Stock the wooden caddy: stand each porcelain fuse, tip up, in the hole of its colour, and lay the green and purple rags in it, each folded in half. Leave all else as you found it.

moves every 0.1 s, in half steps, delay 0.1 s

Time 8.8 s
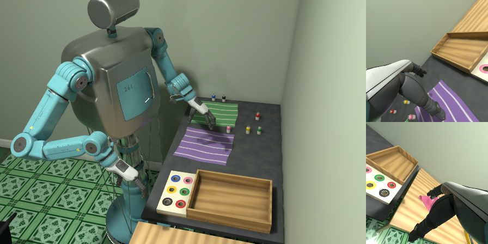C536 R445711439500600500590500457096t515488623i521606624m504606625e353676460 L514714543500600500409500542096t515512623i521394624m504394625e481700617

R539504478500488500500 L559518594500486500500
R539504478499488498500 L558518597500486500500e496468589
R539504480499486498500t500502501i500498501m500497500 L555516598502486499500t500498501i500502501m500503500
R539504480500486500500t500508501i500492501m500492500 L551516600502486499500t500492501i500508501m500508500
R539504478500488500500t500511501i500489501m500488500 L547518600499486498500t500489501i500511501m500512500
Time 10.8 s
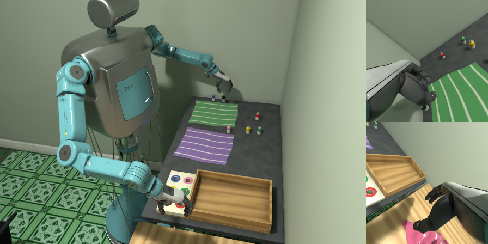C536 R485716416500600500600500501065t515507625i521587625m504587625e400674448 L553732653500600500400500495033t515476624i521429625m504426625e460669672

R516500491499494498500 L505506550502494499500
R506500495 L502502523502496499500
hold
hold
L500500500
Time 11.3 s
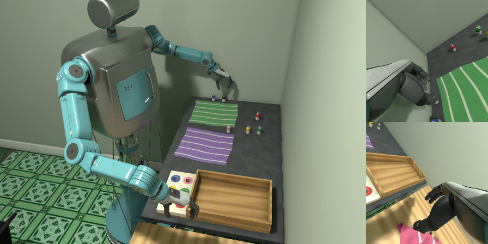C536 R489716414500600500600500506065t515507625i521587625m504587625e405672448 L554734665500600500401500490038t515480625i521427625m504426625e461667673

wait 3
Re501508497 Le501500506
R500498500e500512496 Le499502507
Re499514494 Le498508505
Re499514492 L500498500e497512503
Re499520492 Le496514506
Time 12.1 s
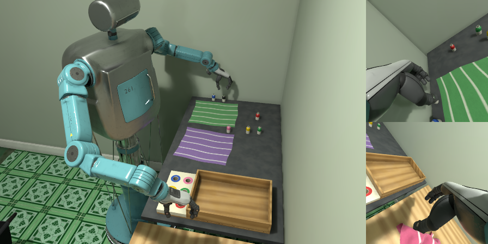C536 R489716414500600500600500506065t515507625i521587625m504587625e405674447 L554734665500600500401500490038t515480625i521427625m504426625e461667674

Re500522491 Le496516506
Re500524489 L500498500e496518506
Re501526488 Le496520506
Re501528488 Le497522503
Re503528488 Le497522503
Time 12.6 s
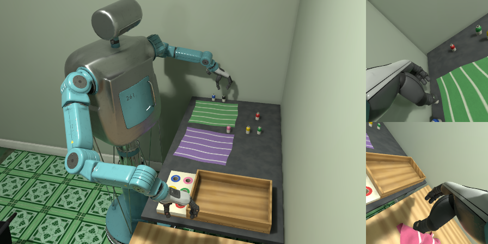C536 R489716414500600500600500506065t515507625i521587625m504587625e404681445 L554734665500600500401500490038t515480625i521427625m504426625e459672675

R502498499e502528486 Le497522503
Re502530486 Le497524503
R500498500e504530485 Le499526503
Re505530487 Le498526501
Re505528487 Le498526501
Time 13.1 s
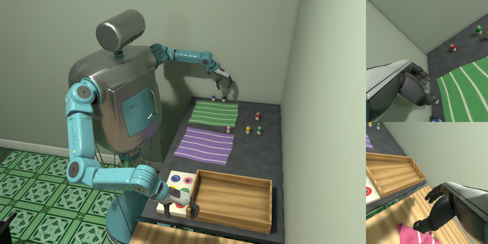C536 R489716414500600500600500506065t515507625i521587625m504587625e405688441 L554734665500600500401500490038t515480625i521427625m504426625e459678676

Re507528486 Le500524500
Re507530486 Le500526500
Re509530485 Le499528498
Re509530485 Le501528497
R500500500e511528486 Le501528497
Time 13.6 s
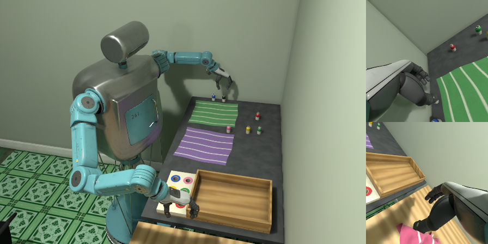C536 R489716414500600500600500506065t515507625i521587625m504587625e406696438 L554734665500600500401500490038t515480625i521427625m504426625e458685675

Re511526486 Le501526497
Re511526486 Le503526497
Re511526486 L500502500e503526497
Re511526486 Le503526497
R500502500e510522489 Le503522497
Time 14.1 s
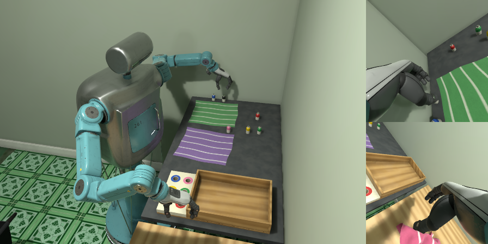C536 R489716414500600500600500506065t515507625i521587625m504587625e409704434 L554734665500600500401500490038t515480625i521427625m504426625e458692675

Re509516491 Le503518497
Re507512492 Le503512497
hold
Re505508496 Le502508499
R500502500 L500502500
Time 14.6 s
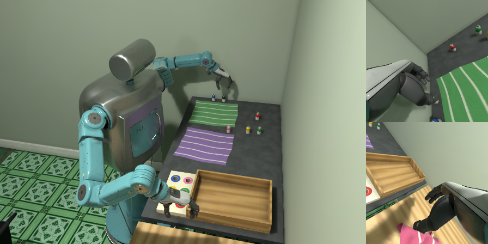C536 R489716414500600500600500506065t515507625i521587625m504587625e411708432 L554734665500600500401500490038t515480625i521427625m504426625e459696674

hold
hold
hold
hold
L501502502
L505512515e503516497
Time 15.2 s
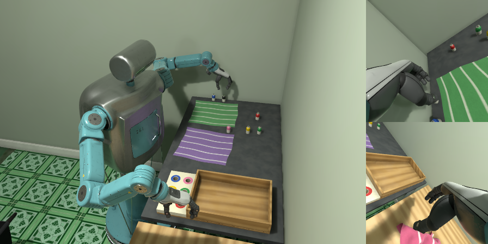C536 R489716414500600500600500506065t515507625i521587625m504587625e411709431 L554734665500600500401500490038t515480625i521427625m504426625e459697674

L508524532e511540491
L513546553e512562484
L516562565e521566479
L513562553e519550483
L507548530e509528490
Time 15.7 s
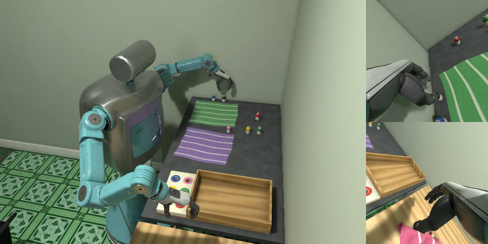C536 R489716414500600500600500506065t515507625i521587625m504587625e411709431 L557743675500600500401500490038t515480625i521427625m504426625e462708671

L501526513
hold
hold
hold
L498534501t500495500i500503500m500502500
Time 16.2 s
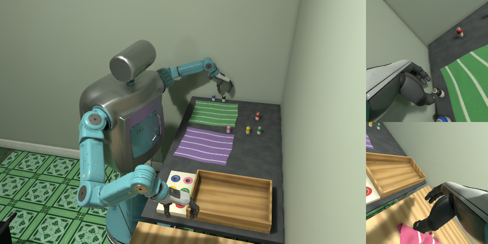C536 R489716414500600500600500506065t515507625i521587625m504587625e411709431 L557749679500600500401500490038t515480625i521427625m504426625e463712669

L497564499t500493500i500505500m500505500
L497560499i500505500
L500534500t500495500i500505500m500505500
L498514501i500504500m500505500
Lt500498499i500501500m500501500
